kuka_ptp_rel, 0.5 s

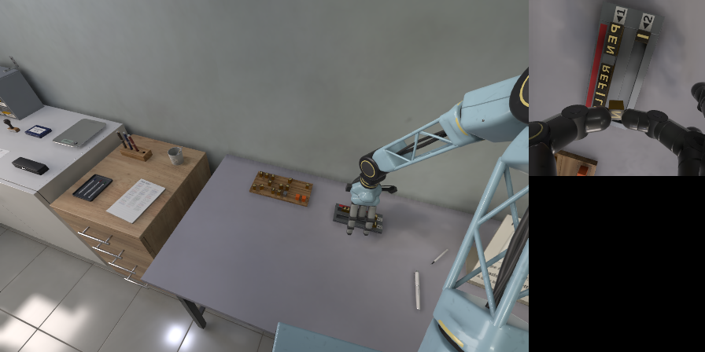R joints 19 41 27 115 -46 26 -144, 684 28 838, 14 -1 -99, -98 -13 -14, 10, tips 0 -19 158, 30 94 176, 0 15 160, -30 99 175. Torso joints 492. Camera 18 223 1644, 67 17 -72, 25 -97 0

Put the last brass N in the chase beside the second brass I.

PTP_REL {A1 -2.41, A2 -0.09, A3 -9.49, A4 2.75, A5 -3.71, A6 -7.82, A7 9.75}
GRIP(0.0)
